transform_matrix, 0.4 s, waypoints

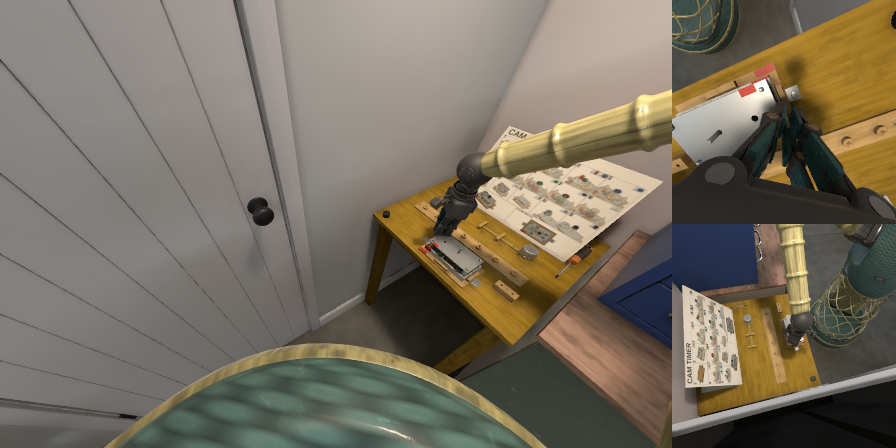R 686 -247 871, 2 1 -100, 100 5 2, 8. Camera 130 13 1414, 69 12 -72, 17 -98 0
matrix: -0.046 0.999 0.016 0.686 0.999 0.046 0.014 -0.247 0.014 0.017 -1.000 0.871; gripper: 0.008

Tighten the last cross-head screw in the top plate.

matrix: 0.317 0.948 0.020 0.691 0.948 -0.317 0.008 -0.247 0.014 0.016 -1.000 0.870; gripper: 0.005
